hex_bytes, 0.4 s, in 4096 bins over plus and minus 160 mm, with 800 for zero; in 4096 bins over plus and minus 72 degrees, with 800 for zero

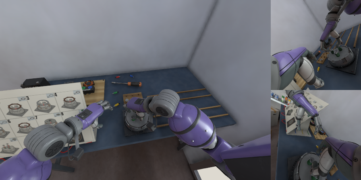R -10 449 244, -8 100 5, -81 -9 57, 17, tips 17 24 106, 17 70 108, 7 43 74, -10 41 66. L -140 427 223, 18 92 34, -44 39 -81, 70, tips 15 -4 125, 21 -89 125, 4 -89 125, -12 -90 122. Base. Camera 540, 0 74 68, 100 0 0

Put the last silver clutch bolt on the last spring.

5A1B0879478679B829D11800800800800800800800800800800800800800800800800800800454800800800800800800800800800800800800800800800
